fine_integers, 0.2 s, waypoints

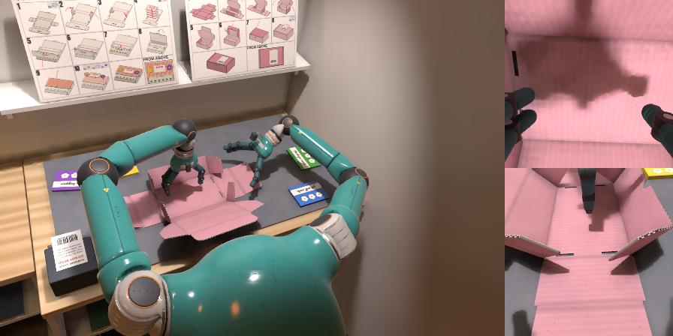R 551 -218 80, -3 80 -60, 100 4 0, 126, tips 0 -97 130, 12 96 133, -12 95 133. L 547 -21 64, -1 0 -100, 4 -100 0, 100, tips 0 59 145, 12 -58 146, -12 -58 147. Base. Camera -293 276 1024, 60 -40 -69, -44 -89 13
55063,-21817,8034,-16311,-16901,-8137,12610,0,-9693,13001,1152,9584,13261,-1151,9483,13313,54715,-2056,6366,31403,560,-86,9986,0,5916,14536,1151,-5769,14639,-1152,-5791,14679,0,0,0

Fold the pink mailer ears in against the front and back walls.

55124,-22271,6347,-16028,-16634,-8451,12610,0,-9683,13009,1151,9637,13227,-1152,9596,13224,54689,-2131,3285,31339,534,-17,10039,0,5936,14514,1151,-5805,14633,-1152,-5829,14674,2,-3,-3
